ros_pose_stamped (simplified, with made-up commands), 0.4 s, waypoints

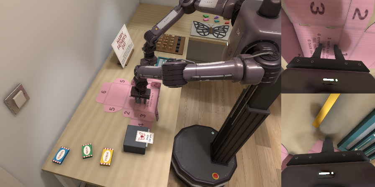R 529 -247 13, 0 -1 -100, -76 -65 0, 0. L 526 40 15, 0 -17 -99, 100 1 0, 40. Base. Camera 393 814 939, 12 -67 -74, -98 -20 2
right_pose: {position: {x: 0.5294, y: -0.2466, z: 0.0126}, orientation: {x: 0.908, y: -0.419, z: 0.001, w: 0.002}}
right_gripper: {position: 0.0000}
left_pose: {position: {x: 0.5264, y: 0.0397, z: 0.0150}, orientation: {x: 0.702, y: 0.707, z: -0.058, w: 0.060}}
left_gripper: {position: 0.0398}
base: {forward: 0.0000, left: 0.0000, turn_left: 0.000}

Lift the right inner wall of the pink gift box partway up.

right_pose: {position: {x: 0.5307, y: -0.2394, z: 0.0347}, orientation: {x: 0.906, y: -0.422, z: -0.001, w: 0.000}}
left_pose: {position: {x: 0.5248, y: 0.0399, z: 0.0032}, orientation: {x: 0.705, y: 0.705, z: -0.058, w: 0.057}}
base: {forward: 0.0000, left: 0.0001, turn_left: 0.001}
